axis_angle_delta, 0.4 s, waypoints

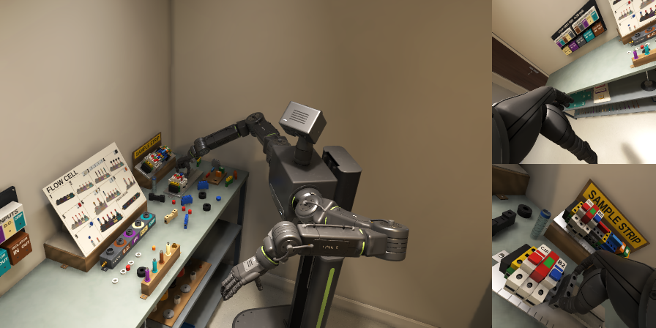R 432 -607 69, 1 0 -100, 83 -56 1, 25, tips 13 12 104, 13 63 105, 6 37 53, -9 36 47, -18 36 43. L 362 465 351, 0 0 -100, -100 0 0, 81, tips 13 10 103, 18 -89 104, 3 -90 105, -11 -90 102, -24 -88 86. Base. Camera 589 1232 1193, -22 -84 -49, -97 21 8

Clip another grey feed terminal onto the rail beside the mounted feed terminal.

right position: 0.5 0.7 -0.8; rotation: -0.02 -0.53 -0.85 0.6; gripper: 1.0; thumb: 0.3 1.9 -0.3; index: 0.2 -1.9 -0.4; middle: 0.0 0.0 0.0; ring: 0.0 0.0 0.0; little: 0.0 0.0 0.0
left position: 0.0 0.0 0.0
